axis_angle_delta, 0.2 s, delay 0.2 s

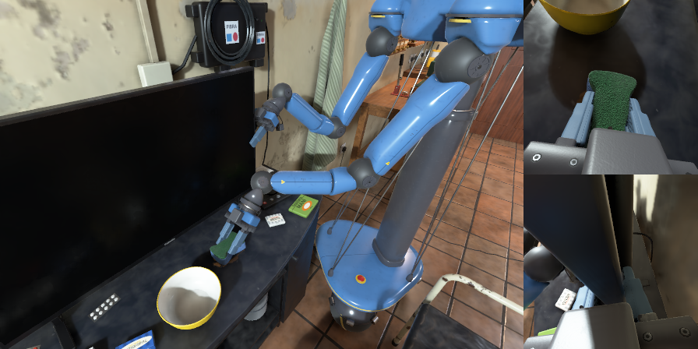R 608 40 980, 58 58 -58, 71 -71 0, 33. L 687 324 765, 52 53 -67, 71 -70 0, 43. Camera 612 846 1370, -5 -83 -55, -100 6 0

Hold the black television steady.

right position: 0.0 0.1 0.0; gripper: 2.9
left position: 1.1 1.7 -0.1; rotation: -0.91 -0.05 -0.40 0.3; gripper: 4.3
